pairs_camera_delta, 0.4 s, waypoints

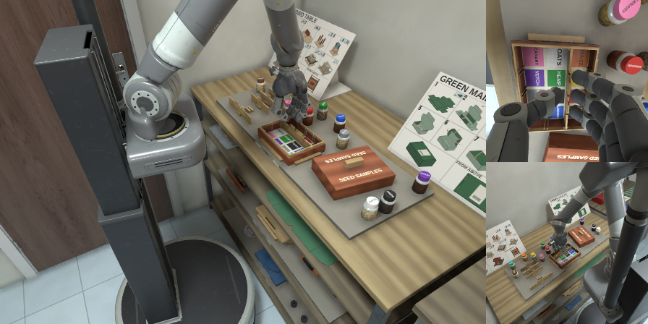R 167 -167 1202, 12 71 69, 87 -42 27, 9, tips 0 -17 176, 30 15 178, 0 15 178, -30 15 178. Base. Camera 1633, -3 -76 -65

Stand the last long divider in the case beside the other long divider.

position x=-105 y=-65 z=+76 rotation rx=-0.1 ry=-0.1 rz=+0.1 grip=+1 thumb thumb_x=+0 thumb_y=+0 thumb_z=+0 index index_x=+0 index_y=+0 index_z=+0 middle middle_x=+0 middle_y=+0 middle_z=+0 ring ring_x=+0 ring_y=+0 ring_z=+0 | base forward=+0 left=+0 turn_left=+0.0
